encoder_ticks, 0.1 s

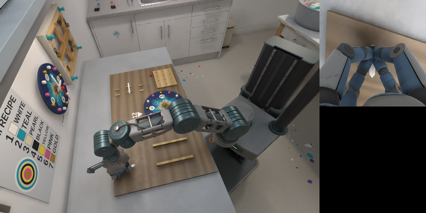R joints -15 36 50 55 -1 75 121, 698 -132 47, 0 0 -100, -77 -63 0, 5, tips 0 -11 157, 11 0 157, 0 13 159, -15 0 159. Torso joints 542. Base. Camera 678 224 839, -33 -54 -77, -81 58 -6
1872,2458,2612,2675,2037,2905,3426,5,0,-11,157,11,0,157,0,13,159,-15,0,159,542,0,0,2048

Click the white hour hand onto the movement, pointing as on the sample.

1833,2558,2514,2821,2040,2858,3265,0,0,5,147,-11,0,142,0,-14,141,12,0,142,542,0,0,2048
